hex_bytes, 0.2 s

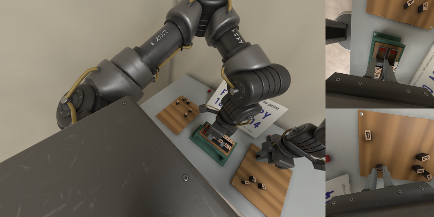R 433 515 113, 0 100 0, -44 0 -90, 17. L 215 448 187, 0 100 0, 72 0 70, 21. Base. Camera 550, 0 81 59, 100 0 0

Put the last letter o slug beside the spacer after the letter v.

800800800800800800FFF7FD8057F9800800800CF8800800800
